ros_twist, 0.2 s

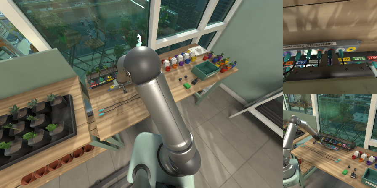R 487 445 48, 45 36 -82, -63 77 -1, 12. Base. Head 11 56. Camera 2 164 665, 55 11 -83, 20 -98 0

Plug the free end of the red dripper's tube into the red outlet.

twist: {linear: {x: 0.000, y: 0.000, z: 0.000}, angular: {x: 0.00, y: 0.00, z: 0.00}}
gripper: {position: 0.023}
cmd_vel: {linear: {x: 0.000, y: 0.000}, angular: {z: 0.00}}
head: {pan: 0.00, tilt: 0.00}
